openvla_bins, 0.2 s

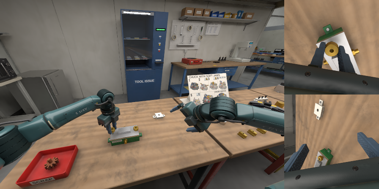R 194 128 479, -27 41 87, 62 76 -17, 110. L -167 196 530, 0 89 45, 44 -41 80, 28. Base. Camera 506, 0 -89 -46

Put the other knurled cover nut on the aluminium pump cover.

128 128 128 128 128 128 255 128 130 129 128 128 128 0 128 128 128
